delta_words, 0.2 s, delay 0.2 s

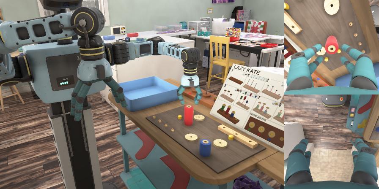R -128 254 557, 0 100 0, 85 0 53, 112, tips 19 -66 131, 19 66 131, -19 66 131, -19 -66 131. L 208 448 1011, 0 100 0, -99 0 10, 47, tips 18 32 131, 19 -32 131, -19 -32 131, -19 32 131. Base. Camera 1408, -2 37 93, 100 5 0

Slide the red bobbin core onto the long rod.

R right 0 tipaway 0 L right 1 down 11 tipaway 0i500500500m500499500r500501500 B500500500
